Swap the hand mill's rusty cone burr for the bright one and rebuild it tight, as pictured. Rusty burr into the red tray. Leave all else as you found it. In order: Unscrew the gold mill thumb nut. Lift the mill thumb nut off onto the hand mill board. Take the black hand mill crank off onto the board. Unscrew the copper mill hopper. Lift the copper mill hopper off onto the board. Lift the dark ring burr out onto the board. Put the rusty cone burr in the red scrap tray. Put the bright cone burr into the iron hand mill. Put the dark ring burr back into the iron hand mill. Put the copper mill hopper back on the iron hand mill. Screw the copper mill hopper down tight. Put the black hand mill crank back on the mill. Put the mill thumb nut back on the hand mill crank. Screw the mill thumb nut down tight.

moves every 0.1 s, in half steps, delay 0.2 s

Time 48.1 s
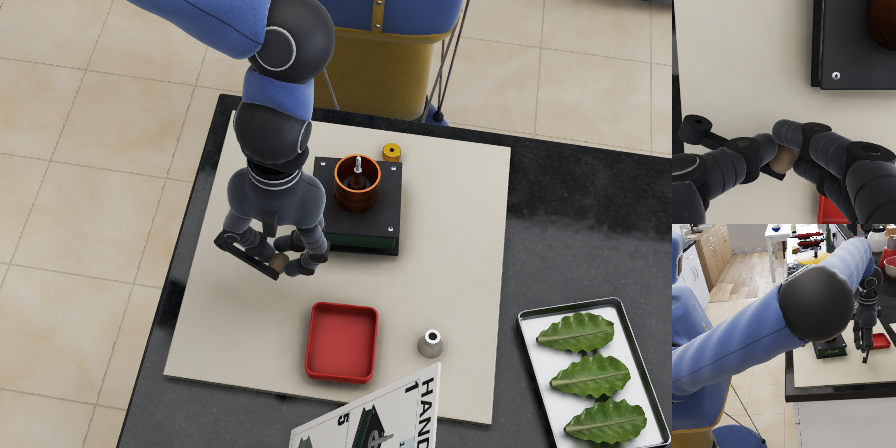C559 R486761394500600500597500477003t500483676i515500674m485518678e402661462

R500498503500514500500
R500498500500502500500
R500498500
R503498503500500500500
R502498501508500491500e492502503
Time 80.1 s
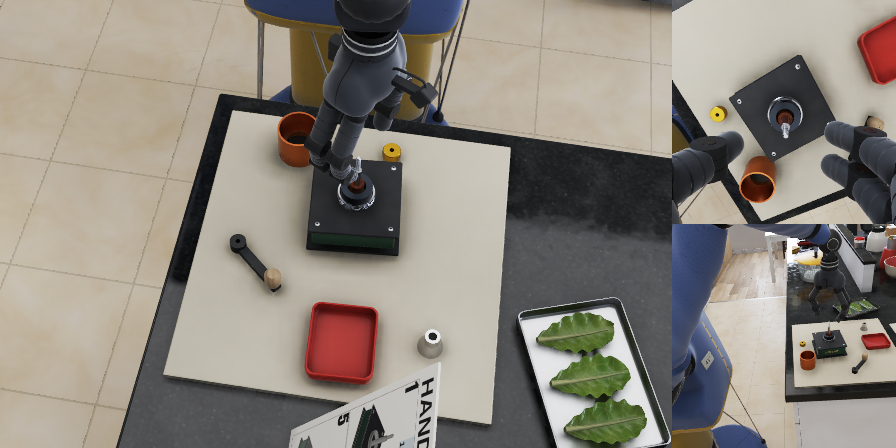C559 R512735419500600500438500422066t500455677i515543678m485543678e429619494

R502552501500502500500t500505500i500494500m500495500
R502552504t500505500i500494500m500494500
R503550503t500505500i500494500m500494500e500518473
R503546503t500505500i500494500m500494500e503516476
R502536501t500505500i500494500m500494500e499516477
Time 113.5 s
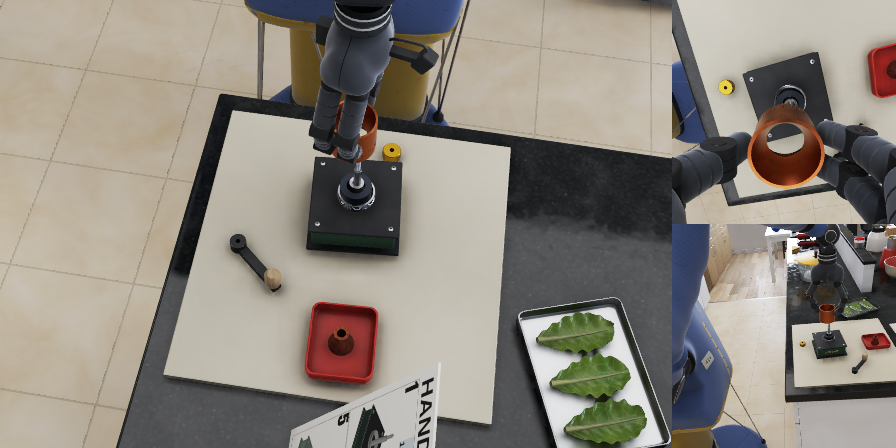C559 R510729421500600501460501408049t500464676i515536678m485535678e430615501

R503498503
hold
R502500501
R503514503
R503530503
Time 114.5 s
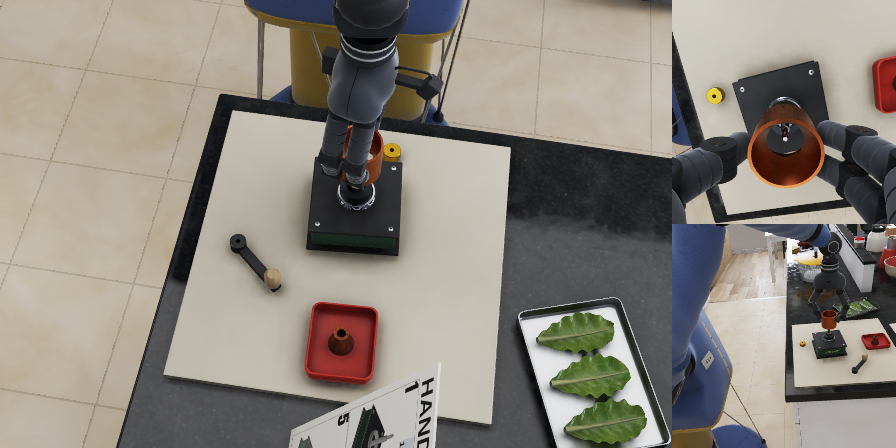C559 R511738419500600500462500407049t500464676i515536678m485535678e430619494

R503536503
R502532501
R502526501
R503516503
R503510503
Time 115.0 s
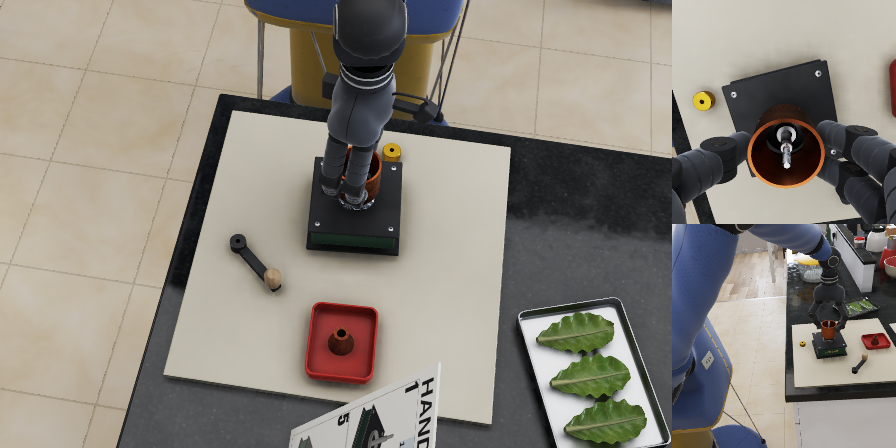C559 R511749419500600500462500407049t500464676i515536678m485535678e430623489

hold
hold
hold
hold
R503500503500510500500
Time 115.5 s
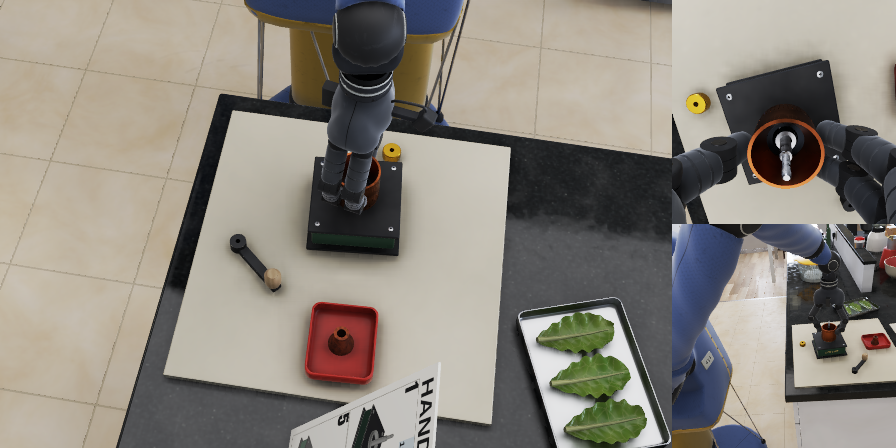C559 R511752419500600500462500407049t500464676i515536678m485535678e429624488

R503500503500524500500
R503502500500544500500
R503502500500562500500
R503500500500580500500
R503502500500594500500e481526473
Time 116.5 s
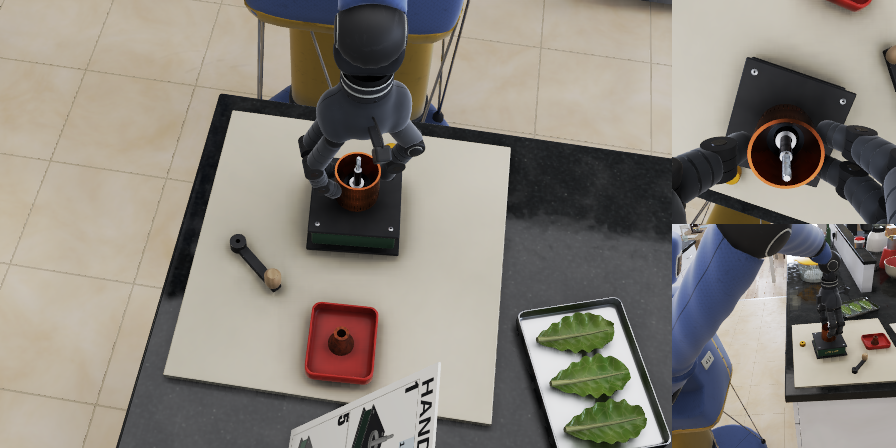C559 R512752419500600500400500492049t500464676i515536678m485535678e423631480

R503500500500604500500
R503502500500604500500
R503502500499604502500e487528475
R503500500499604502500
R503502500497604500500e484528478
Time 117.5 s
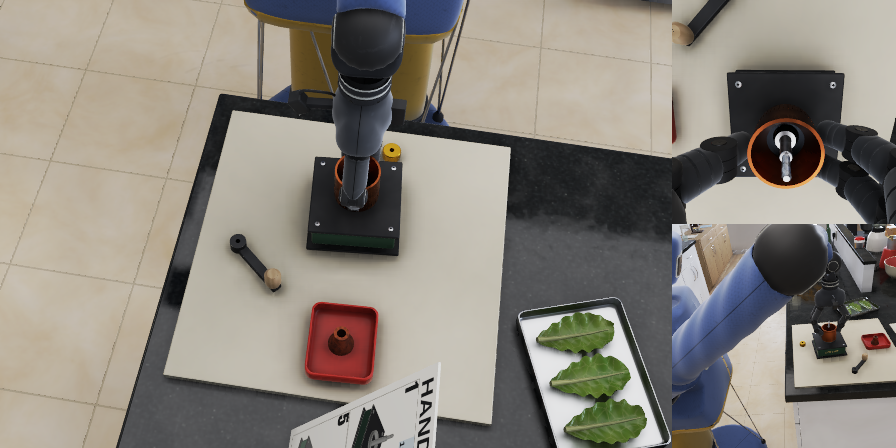C559 R511752418501600500523500597049t500464676i515536678m485535678e415645469

R503502503497600500500e490526481
R504502501497598500500
R504500501499596502500
R504500501499594502500e496518486
R504502501499592502500e505490507
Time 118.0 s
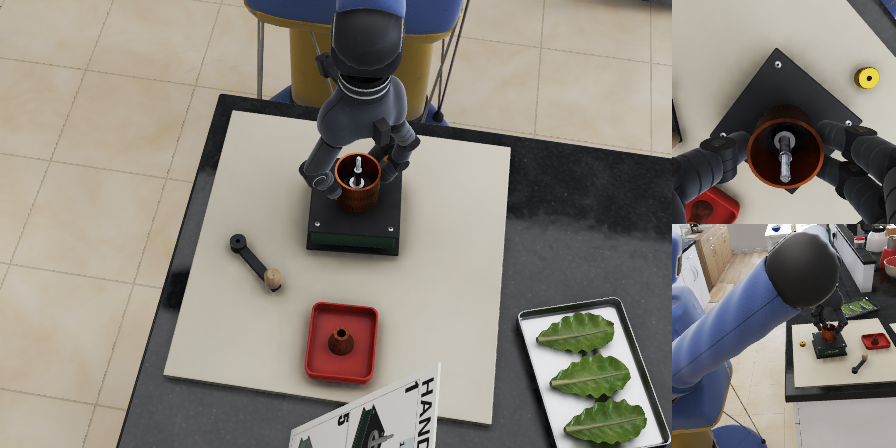C559 R511752418501600500590500543049t500463676i515535678m485534678e412651465

R503500503500590500500e503488508
R504500501500590500500
R504502501499590502500e493520486
R504500501499590502500e502500501
R504500501499594502500e503488508
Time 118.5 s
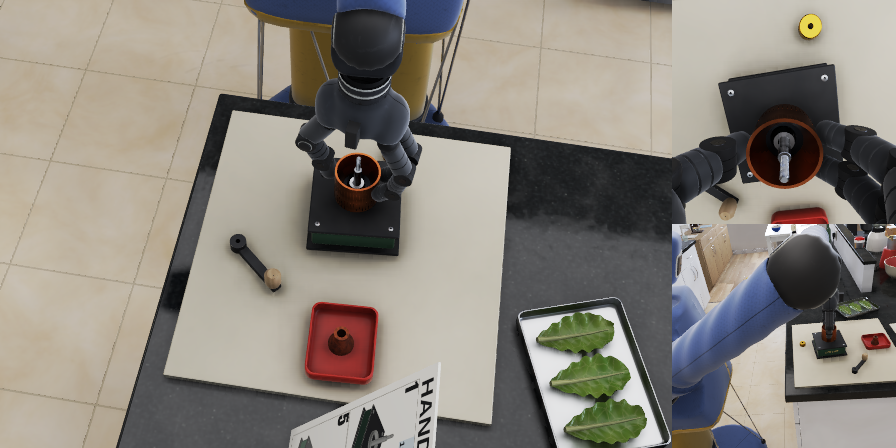C559 R511752419500600500593500463049t500463676i515535678m485534678e412652464

R504502501497598500500e500500500
R504500501498580499500
R504500501500542500500
hold
R504500501500502500500
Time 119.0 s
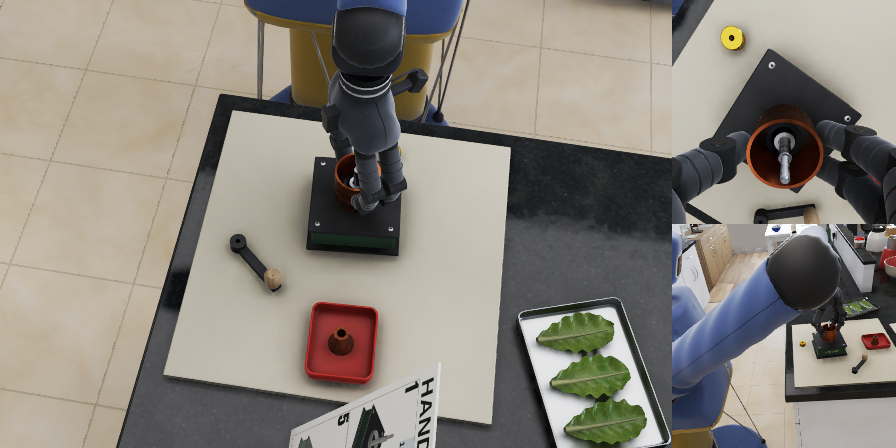C559 R511753419500600500541499409049t500463676i515535678m485534678e412652464

hold
hold
R502498501
hold
hold
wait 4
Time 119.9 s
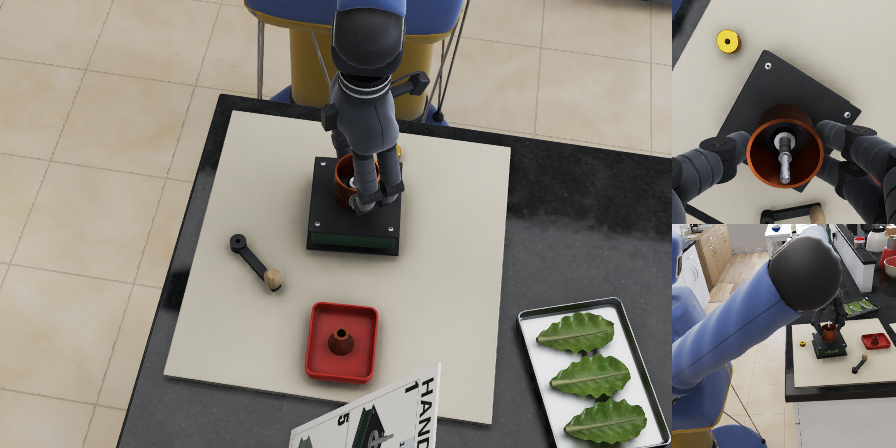C559 R511753419500600500539500408049t500463676i515535678m485534678e412652464

hold
R504500501500498500500t500514497i500489498m500491498e503494503
R504502501500492500500t500505499i500496499m500497499e508486509
R503502500500466500500t500499500i500501500m500501500e508484509
R503502500502438501500t500498500i500502500m500502500
R502502501502416501500t500497500i500503500m500503500
R502500501500404500500t500496500i500504500m500505500e507482514
R502496501500400500500t500495500i500506500m500506500
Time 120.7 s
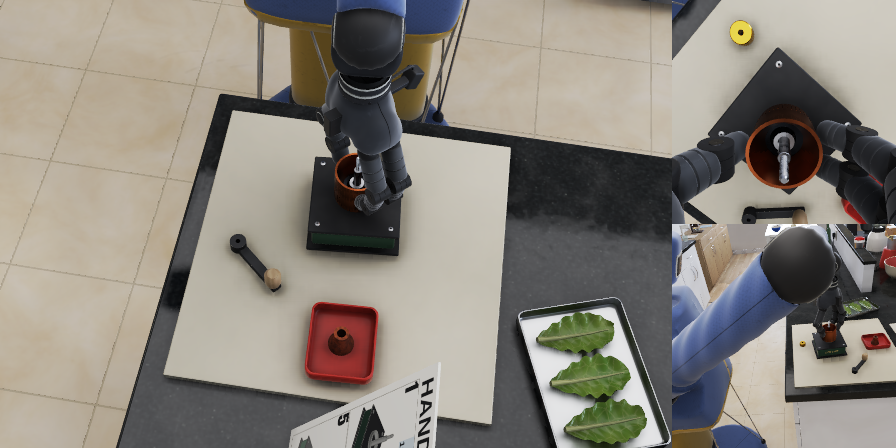C559 R511753419500600500559500420052t500461677i515536678m485535678e413649466

R503494503500400500500t500496500e510478519
R504498501500398500500t500499500i500503500
R502498501500400500500e511478518
R502498501500400500500
R502496501500400500500e512476516
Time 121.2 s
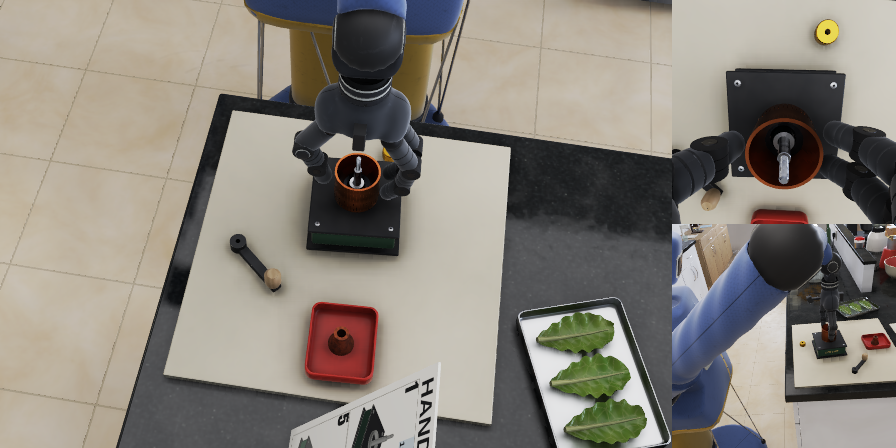C559 R511753418500600500600500497063t500455676i515542678m485541678e416643470

R503498500500400500500
R503498500500400500500e515476519
R502498501500400500500
R503496503500400500500
R504496501500398500500e520476520
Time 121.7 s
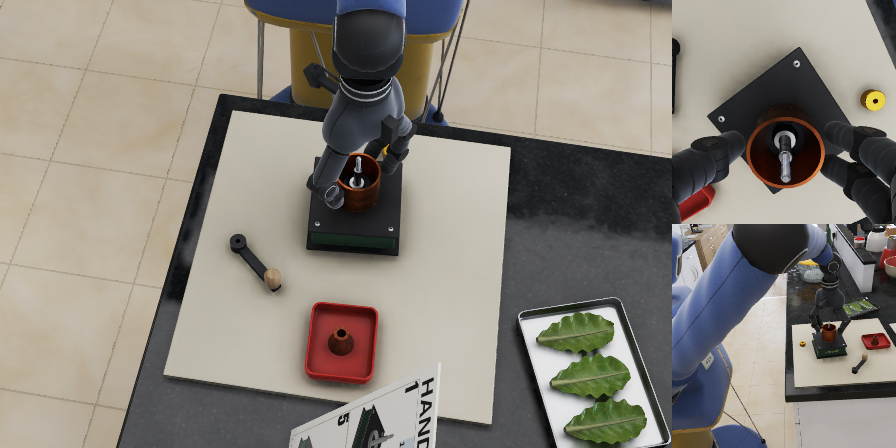C559 R511753418500600500563500578063t500456676i515542678m485542678e419636475

R504498501500398500500
R504498501500400500500
R502498501500400500500e521478521
R502496501500400500500
R503496503500400500500e524476524
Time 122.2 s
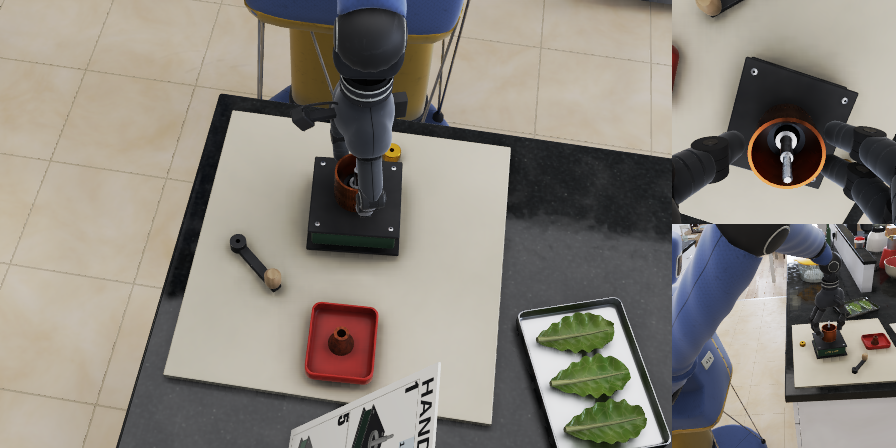C559 R512753418500600500475500597063t500456676i515542678m485542678e424630481

R503498503500400500500
R503498503500398500500
R503498503500406500500e526478522
R502498501500444500500
R502496501500480500500
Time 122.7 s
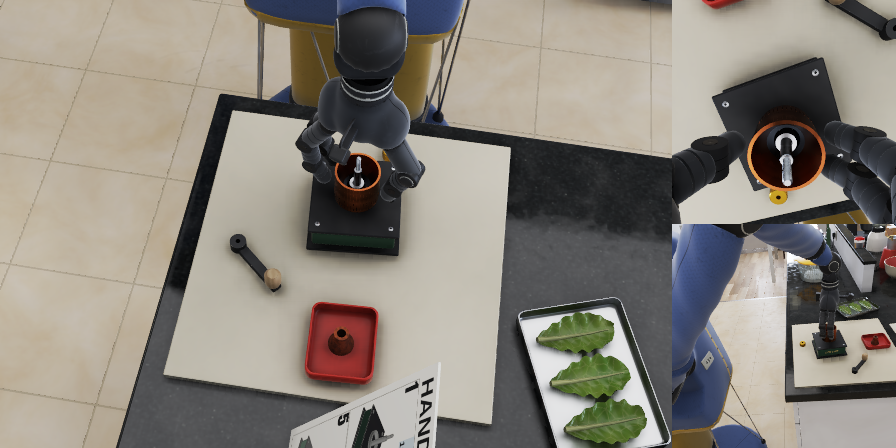C559 R512753418500600500407500537063t500456676i515542678m485542678e431623488

hold
hold
Rt500505500i500495500m500496500
hold
R503500503500502500500t500505500i500495500m500496500
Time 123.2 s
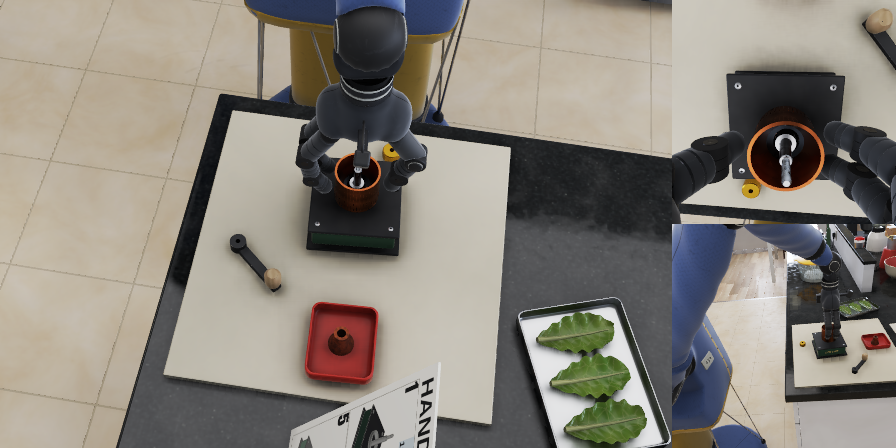C559 R512753418500600500401500513063t500456676i515542678m485542678e433621490

R503500503500508500500t500505500i500495500m500496500
R503498503500530500500t500505500i500495500m500496500
R502498501499554502500t500501500i500495500m500501500
R502498501499578502500t500502500i500499500m500499500
R502498501498594499500t500507498i500496499m500495499e474524475
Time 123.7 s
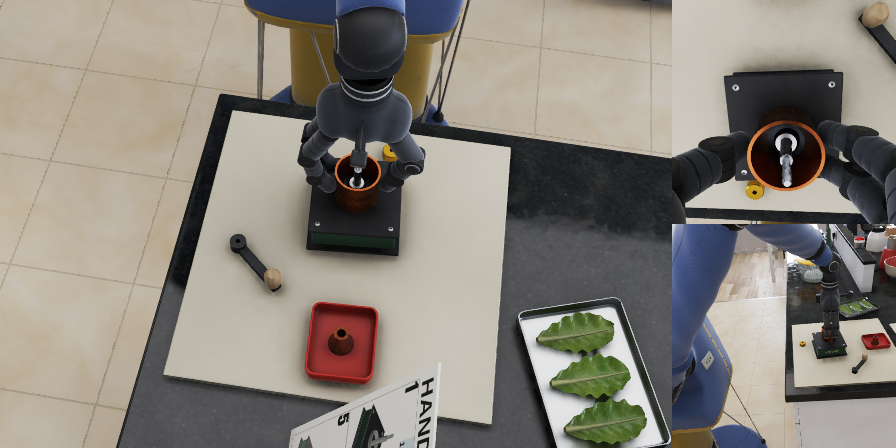C559 R512753418500600500402500522052t500462677i515536678m485538678e432622489

R503498503498600499500t500512497i500493498m500491499
R503498503500600500500t500512497i500491498
R503498503500600500500t500513497i500491498m500491499e480528472
R503498503499600502500
R503498503499602502500i500491498
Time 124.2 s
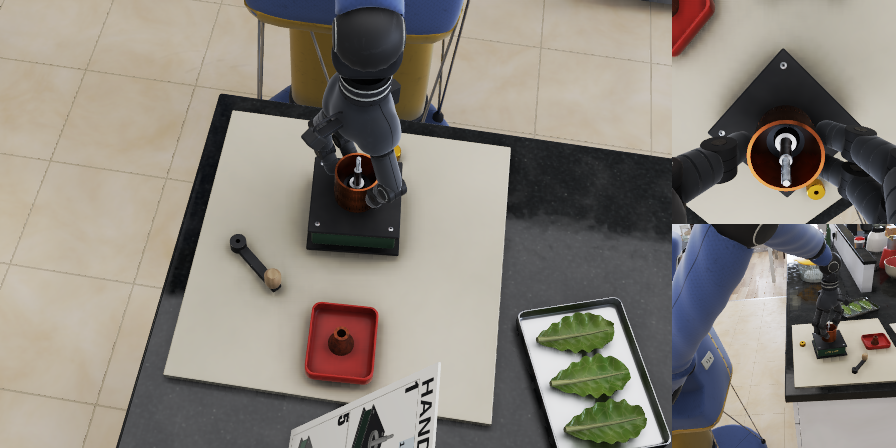C559 R511753418500600500450500587049t500464676i515535678m485537678e426628483

R503498503500602500500e480530474
R503498503500602500500
R503498503499600502500
R504498501499600502500e483526477
R504498501498600499500
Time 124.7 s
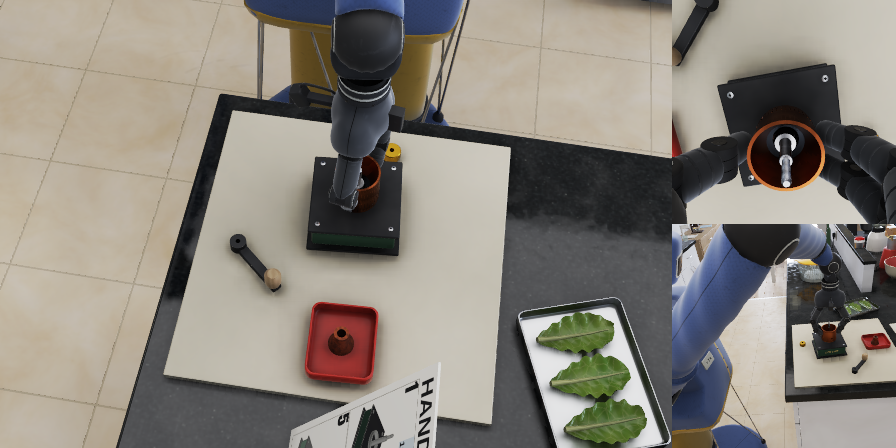C559 R511753418500600500540500592049t500464676i515535678m485536678e420635477

R503498503497602500500e486526480
R504498501499602502500
R504498501500602500500e492524479
R504498501500600500500
R504498501499602502500
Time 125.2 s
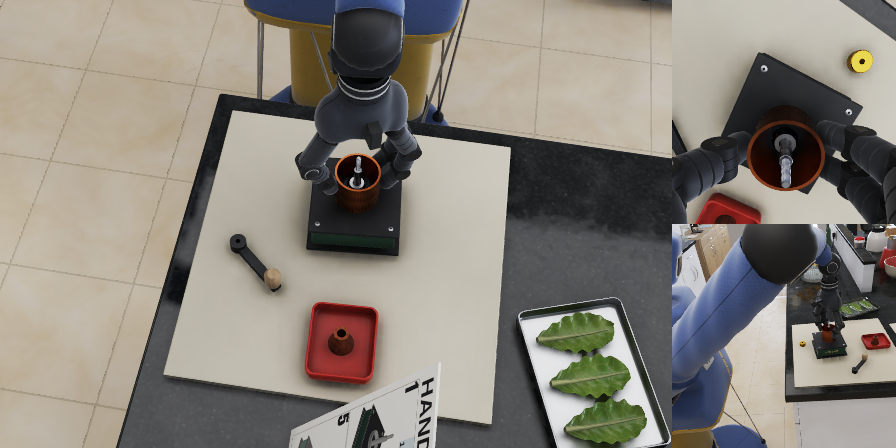C559 R511753419500600500597500523049t500464676i515534678m485536678e416642471

R504498501499602502500e490526481
R504498501500602500500
R504498501500600500500e492522485
R504498501499594502500
R504498501499560502500
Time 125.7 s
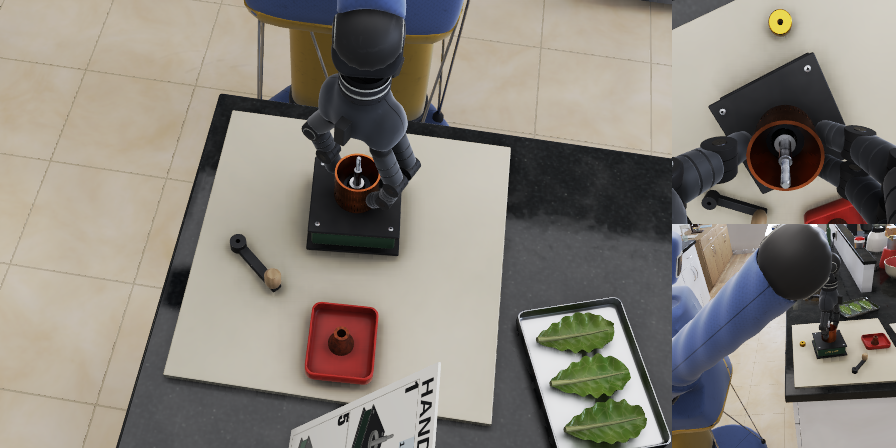C559 R511753419500600500576500435049t500464677i515534678m485536678e413648467

hold
hold
hold
R502498501500498500500t500506498i500496499m500496499e500492506
R502498501500492500500t500501500i500499500m500499500e507476517
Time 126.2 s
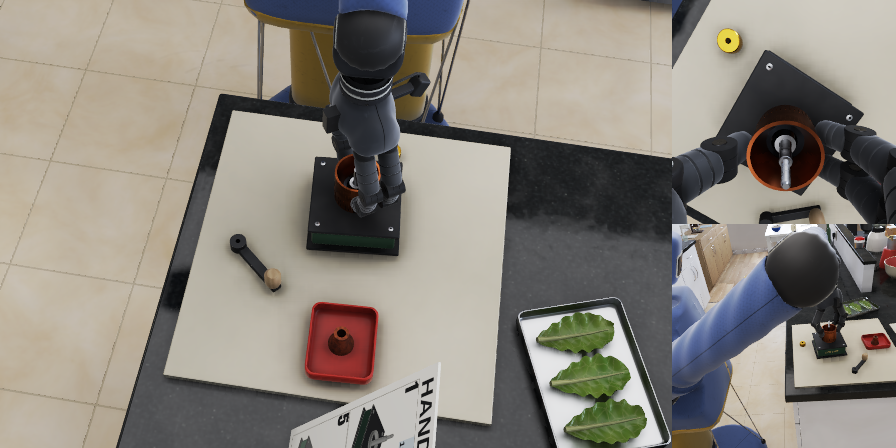C559 R511753419500600500540500408049t500464677i515534678m485536678e413651465

R502498501500466500500t500499500i500502500m500502500e513466525
R502496501500436500500t500498500i500503500m500503500
R502498501500414500500t500497500i500504500m500504500e508478518
R500498500500404500500t500494500i500506500m500506500
R502498501500400500500m500504500e511476518
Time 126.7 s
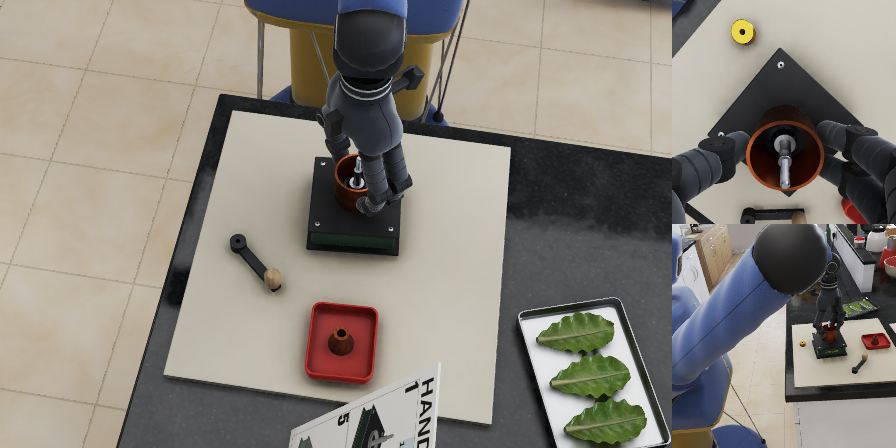C559 R511753419500600500561500421053t500461677i515536678m485538678e415645469

R502498501502400501500t500497500
R502496501502404501500e514478518
R503498500500408500500e505492507
R503496500500408500500
R503498500500406500500
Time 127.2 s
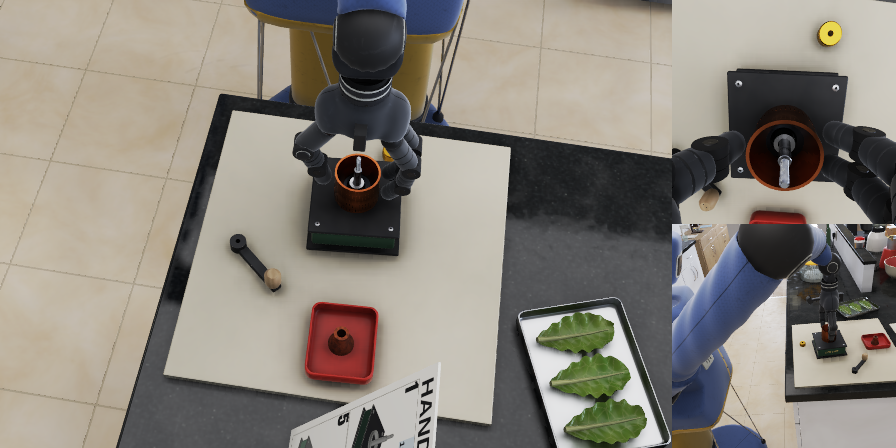C559 R511754419500600500600500498063t500456677i515542678m485543678e418638474

R503498500500402500500e514480518
R503498503500398500500
R503496503502398501500
R503498503502400501500e521476519
R503498500500400500500
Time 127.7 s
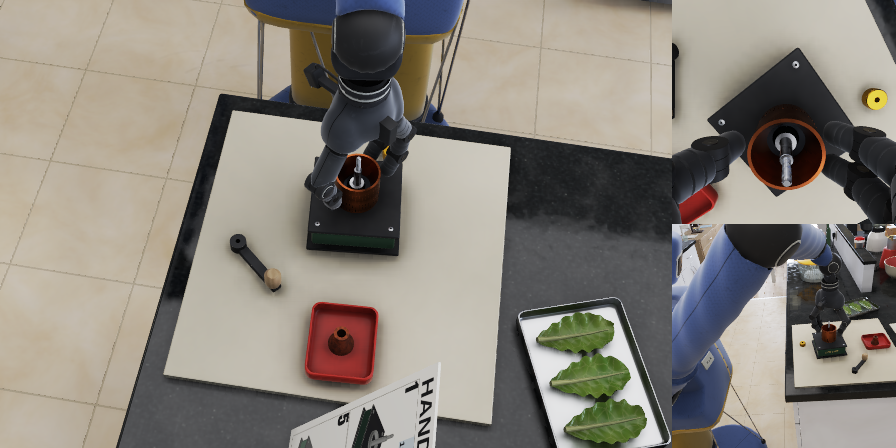C559 R511753418500600500564500577063t500456677i515542678m485543678e421634478

R504496501500400500500e520476523
R503498503500398500500
R503498503500398500500e523476523
R502496501500400500500
R502496501500400500500e526476522
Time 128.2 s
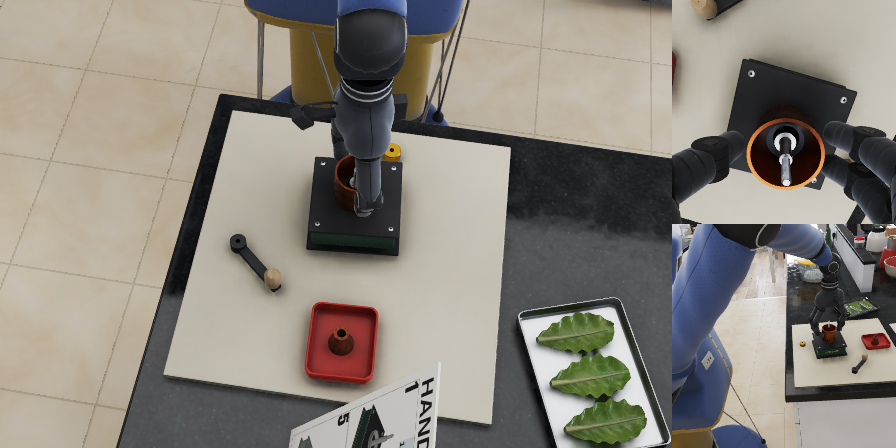C559 R512754418500600500477500597063t500456677i515542678m485543678e427627484

R503498503500400500500
R503498503500398500500e527480524
R503498503500398500500
R503498503500430500500
R502498501500470500500
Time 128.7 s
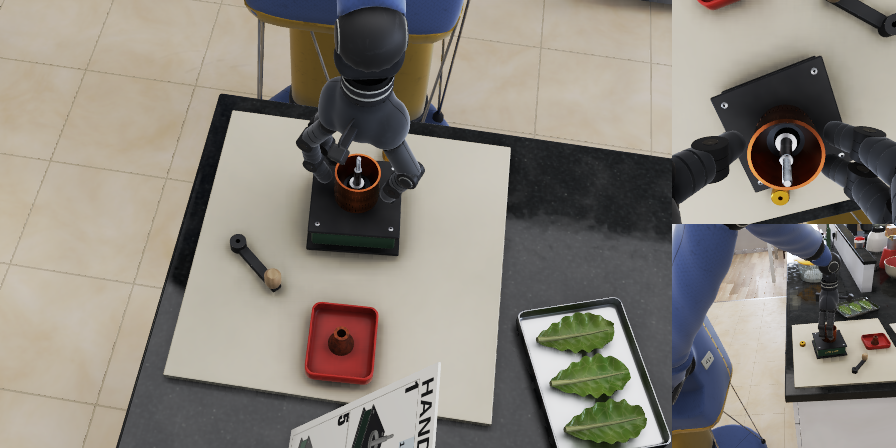C559 R512753418500600500408500540063t500456677i515542678m485543678e434621491

hold
R502498501
R503496503500502500500t500503500i500498500m500497500
Rt500505500i500495500m500495500
Rt500505500e491508489
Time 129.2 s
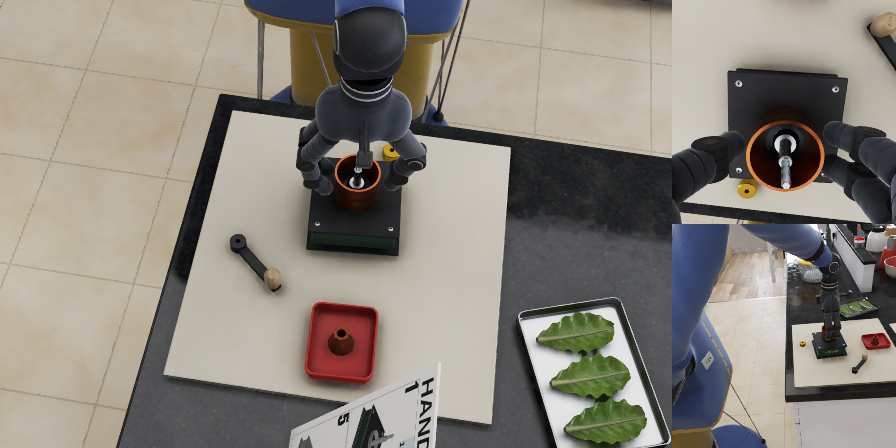C559 R512754418500600500400500508064t500456677i515542678m485543678e436619493

R502498501500502500500t500505500i500495500m500495500e483514483
R502498501500504500500t500505500i500495500m500495500e483516480
R503498503500524500500t500505500m500495500e483518480
R504498501500550500500t500500499i500501500m500495500
R502498501500574500500t500505498i500496499m500496499
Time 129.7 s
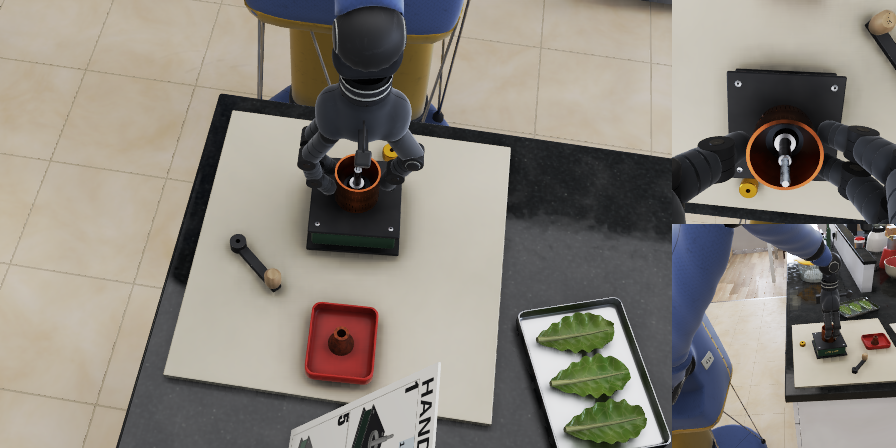C559 R512753419500600500401500510052t500461677i515536678m485537678e433621491

R502498501500592500500t500512497i500491498m500491498
R502500501500602500500t500518496i500486497m500487497e480526472
R502498501499602502500
R503498503499602502500t500517496m500487497
R503498503500602500500
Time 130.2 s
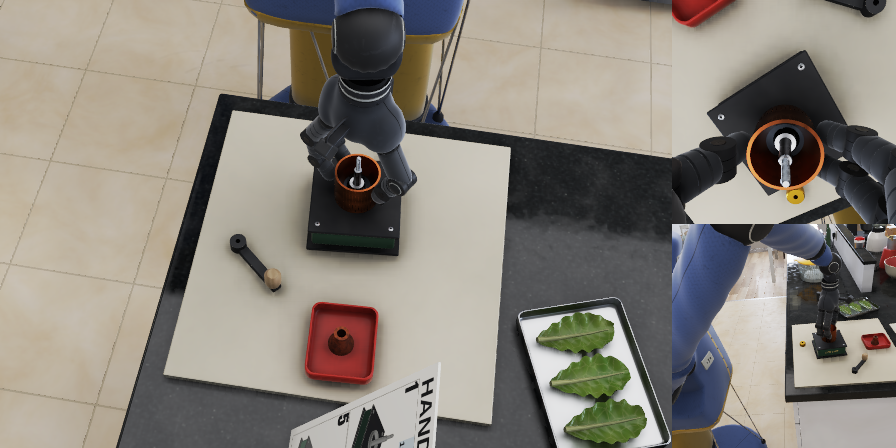C559 R511753418501600500430500571049t500463676i515535678m485535678e427626485

R503498503500602500500e481528473
R503498503500604500500
R503498503499602502500e484526475
R502498501500602500500
R503498503500602500500e486528477
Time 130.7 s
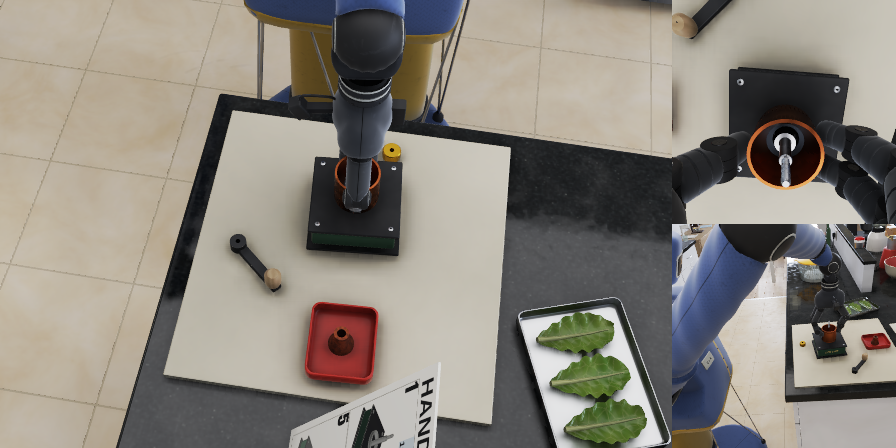C559 R511753418500600500516500599049t500463676i515535678m485534678e421633478

R503498503500604500500
R503498503499602502500e489526477
R503498503499600502500e489524479
R503498503500588500500e497510492
R503498503500570500500
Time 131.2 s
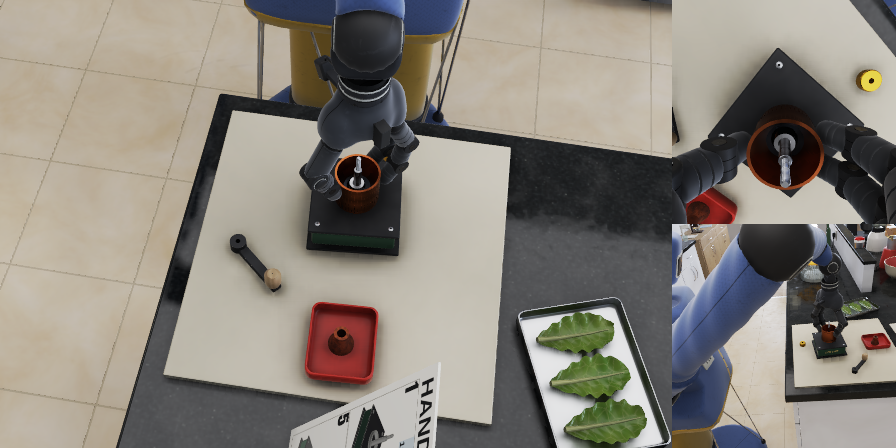C559 R511753419500600500589500545048t500463676i515535678m485534678e417640473

R503498503500552500500
R503498503500542500500e497510492
R503498503500538500500
R504498501499538502500
R503498503499536502500
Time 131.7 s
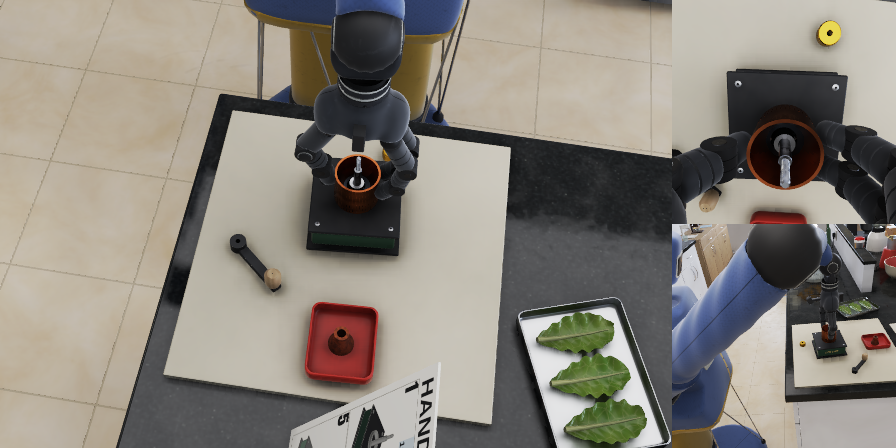C559 R511754419500600500599500486048t500463676i515535678m485534678e416643471

R503498503500536500500
R503498503500530500500
R502498501500498500500
hold
hold
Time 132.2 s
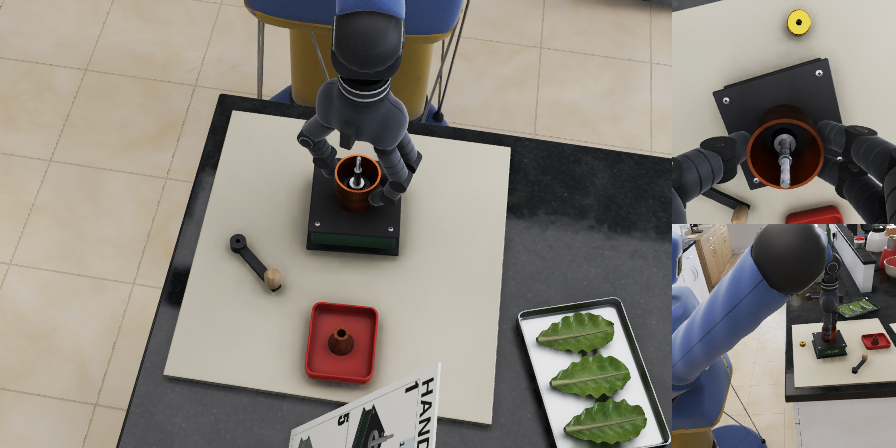C559 R511754419500600500590500457049t500463676i515535678m485535678e415645469

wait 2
Rt500516496m500489497
Rt500507499i500494499m500495499
R505496504t500499500i500501500m500501500
R505492504t500498500i500502500m500502500e506492505
R505474504t500497500i500503500m500503500e514470523
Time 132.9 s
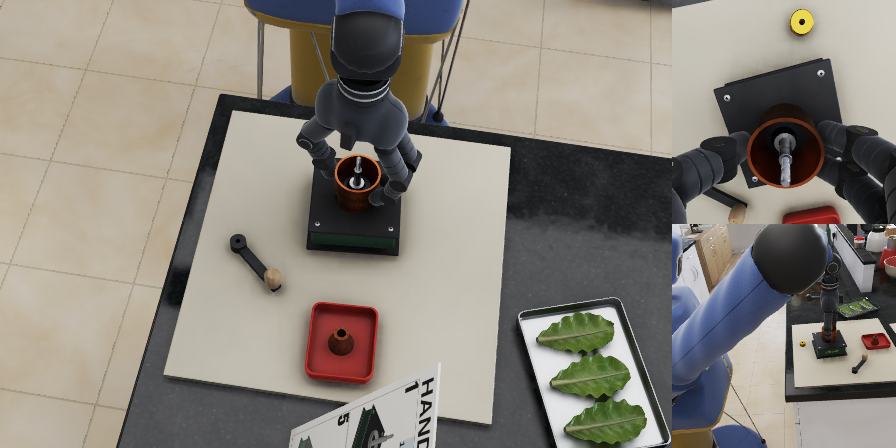C559 R511754419500600500592500461049t500463677i515536678m485534678e415645469

R503450503t500497500i500504500m500504500e520452541
R502424504499500502500t500494500i500506500m500507500e517448547
R499412502500498500500i500504500e513456543
R486424495500482500500t500497500i500503500
R465452488502462501500
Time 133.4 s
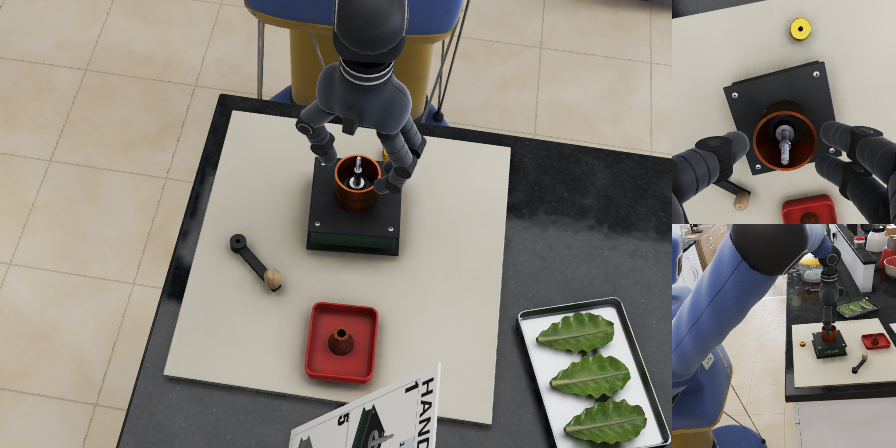C559 R511744419500600500592500461059t500458677i515541678m485539678e418636477

R435486477502442501500
R413516471502430501500e459496525
R402540469500424500500e455504521
R405554469500422500500e451516507
R413568471500424500500e450532490
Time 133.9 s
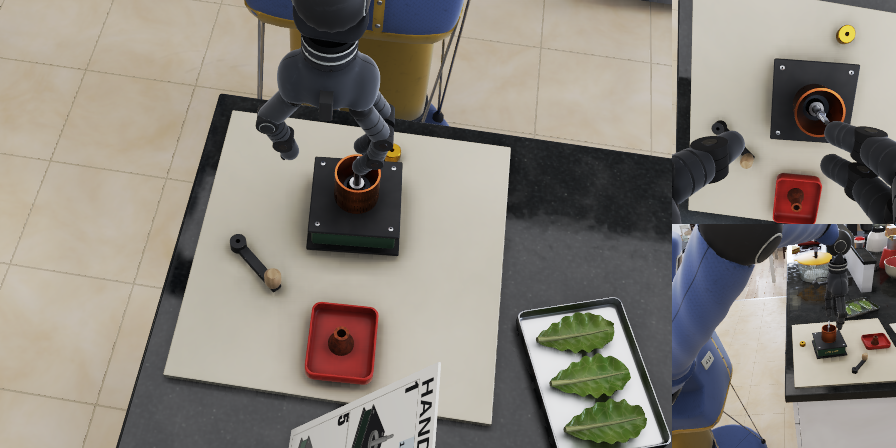C559 R498735414500600500600500499065t500455677i515543678m485543678e413630486

R420576472499424502500e454534486
R436580481499422502500e468530485
R457576489499424502500e482522484
R477564496499436502500e493518483
R491544498499450502500e490524481
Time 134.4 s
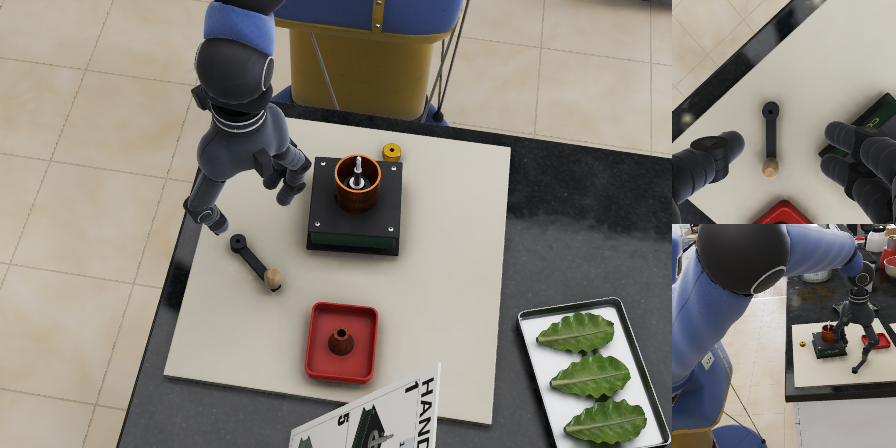C559 R475754407500600501576499565065t500455677i515543678m485543678e401636485

R499522502499472502500e488522484
Re491512492
R502498501
R503496503500500500500
hold
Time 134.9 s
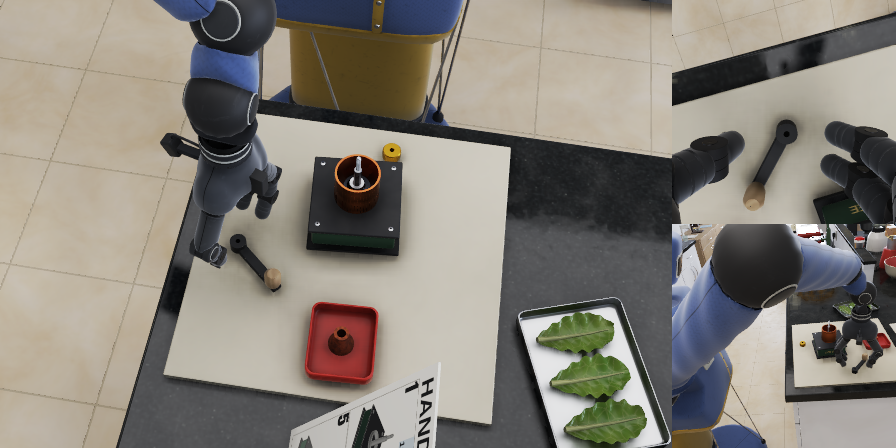C559 R472765405499600500547500588065t500455677i515543678m485543678e399640482

R502498501t500504500i500496500m500496500
R502502501t500505500i500495500m500495500
R502506501500502500500t500505500m500495500
R502508501t500505500i500495500m500495500
R502508501t500505500i500495500m500495500
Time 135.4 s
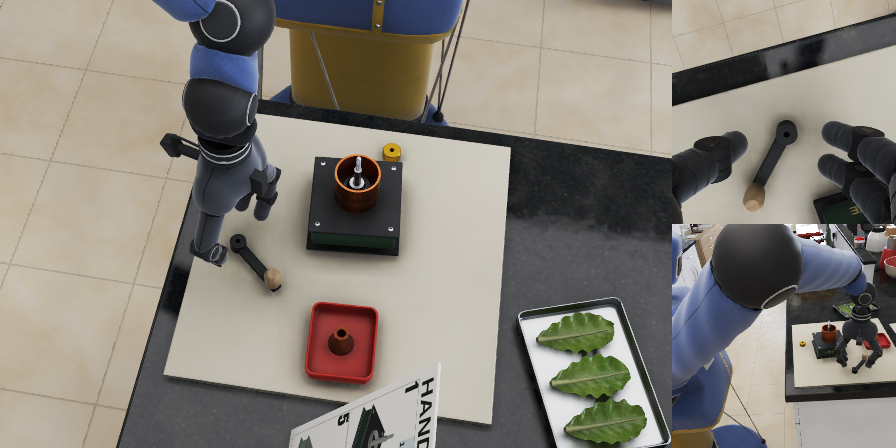C559 R472765406500600500547500588058t500459677i515540678m485540678e399641482

R502508501t500505500i500495500m500495500
R502510501t500506500i500495500m500495500
R502510501500502500500t500506500i500495500m500495500
R502510501t500506500i500495500m500495500
R503508503t500506500i500496500m500495500
